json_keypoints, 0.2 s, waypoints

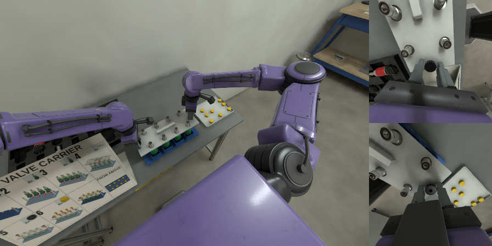R 444 -294 129, 0 0 -100, 77 -63 0, 34. L 440 2 128, 0 0 -100, -93 37 0, 34. Base. Head -33 56. Camera 110 -39 669, 47 -30 -83, -54 -84 0
{"right": {"points": [443.3, -294.4, 249.0, 422.8, -277.1, 128.9, 464.9, -311.6, 129.1]}, "left": {"points": [440.0, 1.6, 248.3, 415.2, 11.7, 128.3, 465.5, -8.1, 128.4]}, "base": [0.0, 0.0, 0.000], "head": [-0.575, 0.977]}

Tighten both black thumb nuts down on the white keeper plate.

{"right": {"points": [442.8, -294.5, 248.9, 422.5, -277.2, 128.8, 464.5, -311.7, 129.0]}, "left": {"points": [440.0, 1.0, 248.5, 415.1, 11.2, 128.5, 465.4, -8.7, 128.5]}}
